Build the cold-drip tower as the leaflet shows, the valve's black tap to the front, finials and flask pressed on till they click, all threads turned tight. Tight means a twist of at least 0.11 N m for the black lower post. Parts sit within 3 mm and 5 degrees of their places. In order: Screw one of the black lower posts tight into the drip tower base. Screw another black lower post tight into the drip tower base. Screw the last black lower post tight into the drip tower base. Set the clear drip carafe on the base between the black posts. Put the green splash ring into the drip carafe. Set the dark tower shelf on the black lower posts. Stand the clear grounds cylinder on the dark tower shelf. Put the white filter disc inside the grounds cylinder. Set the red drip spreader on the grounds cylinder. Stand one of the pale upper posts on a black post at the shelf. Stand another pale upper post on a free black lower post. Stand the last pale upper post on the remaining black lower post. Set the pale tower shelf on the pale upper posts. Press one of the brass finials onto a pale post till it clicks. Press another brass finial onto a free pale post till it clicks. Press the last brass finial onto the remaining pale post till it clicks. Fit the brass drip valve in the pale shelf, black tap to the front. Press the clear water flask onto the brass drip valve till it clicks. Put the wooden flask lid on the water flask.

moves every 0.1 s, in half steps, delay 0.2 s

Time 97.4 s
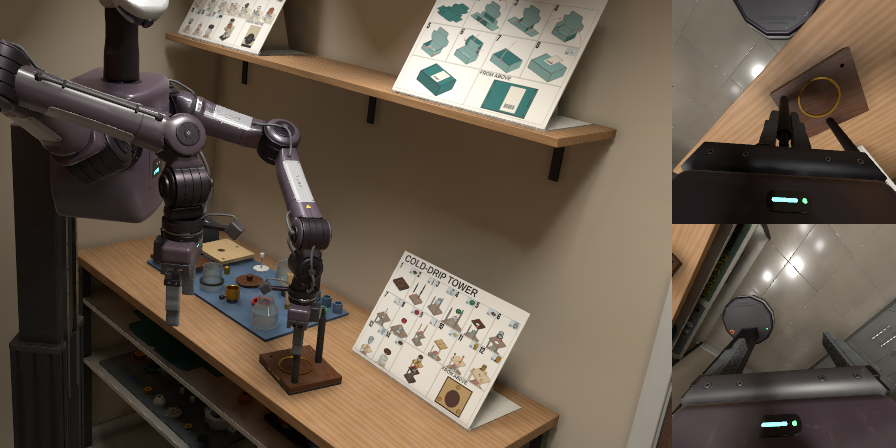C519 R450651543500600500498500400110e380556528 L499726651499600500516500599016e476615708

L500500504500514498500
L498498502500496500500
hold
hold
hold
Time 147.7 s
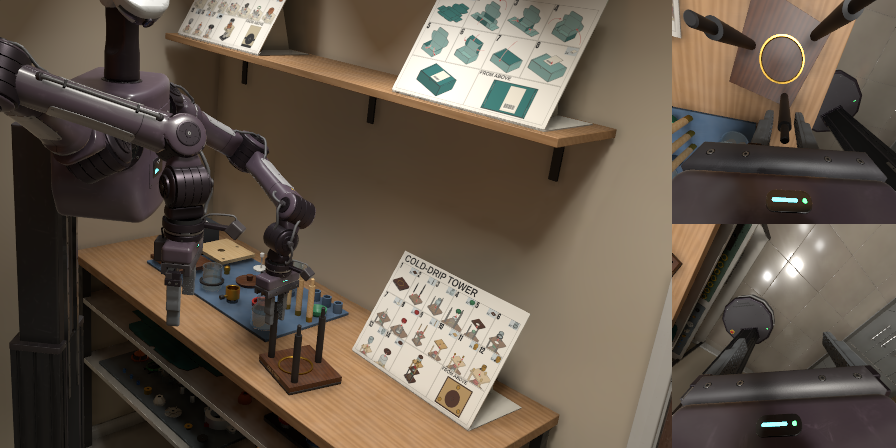C519 R450651544500600500498500400110e380556528 L483718679500600500437500423029e456627744

L494448521500492500500e506446517
L489476544500482502500e488456532
L486500566500472502500e473458544
L483520579500468500500e460470549
L482532585500464500500e448486551
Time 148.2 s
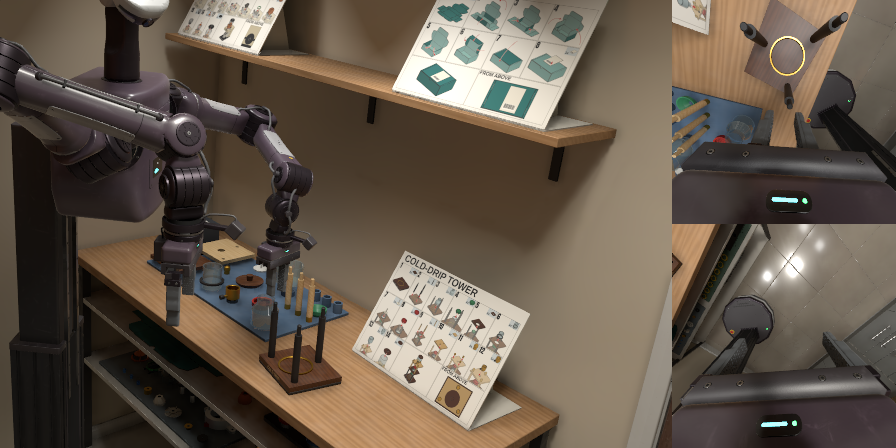C519 R450651543500600500498500400110e380556528 L482704686500600500445500416029e455612752

L480540587498462500500e439502546
L482544587500462500500e437506544
L482546587500464500500e440508535
L482544585500464500500e447502529
L483540577500466500500
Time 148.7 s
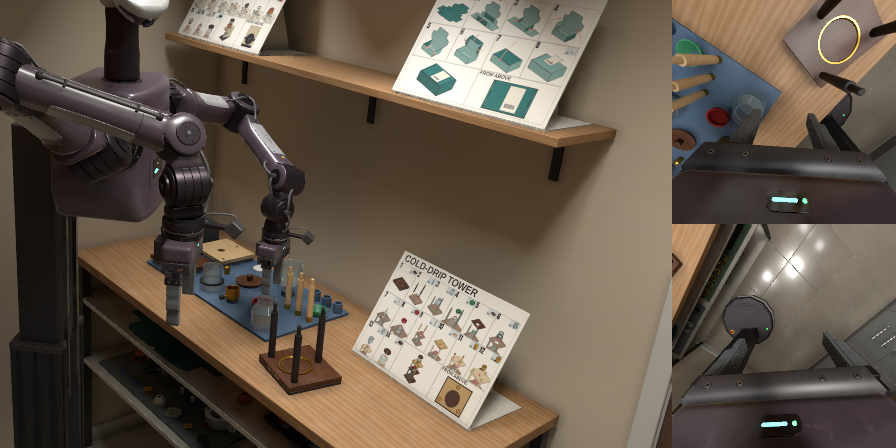C519 R450651544500600500498500400110e380556528 L478714709500600500477500403065e439611764

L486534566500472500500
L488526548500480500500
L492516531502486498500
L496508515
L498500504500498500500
